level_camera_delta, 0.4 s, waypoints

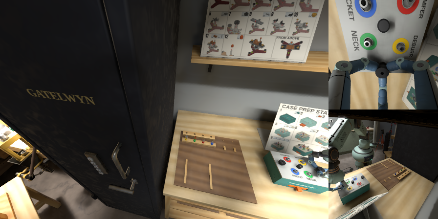R 753 617 264, 0 100 -1, 66 0 75, 21, tips 0 -20 132, 16 7 132, -16 8 132. Base. Camera 1567, 0 65 76, 100 0 0

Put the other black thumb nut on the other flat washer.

R501501499501602500485t500505497i493495496m507494496 B500500500
